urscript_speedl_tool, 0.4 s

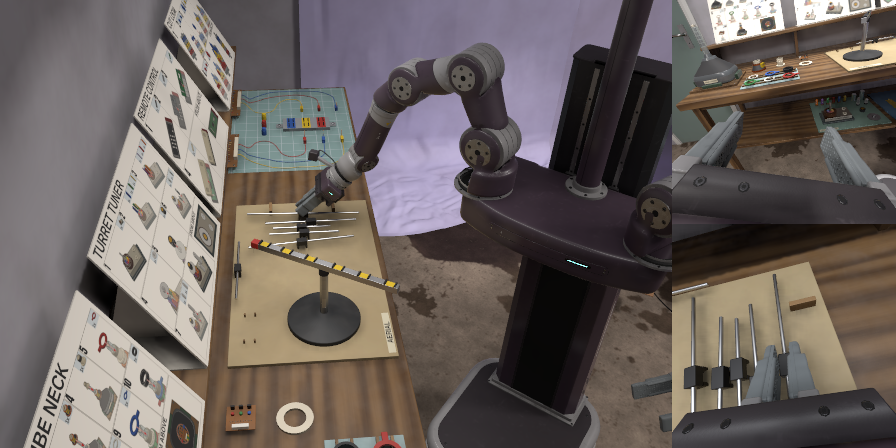R -83 1030 1448, -71 70 -3, -3 1 100, 15. L 567 961 752, -97 22 -11, -3 35 93, 94. Base. Camera 1075, 0 60 80, 100 -1 0

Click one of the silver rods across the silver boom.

speedl(in_tool([0.015, -0.001, -0.019, 0.01, 0.00, -0.01]), a=5) # right
rq_move(255) # right
speedl(in_tool([0.000, 0.000, 0.000, 0.00, 0.00, 0.00]), a=5) # left
rq_move(0) # left
set_base([0.000, 0.000, 0.000])
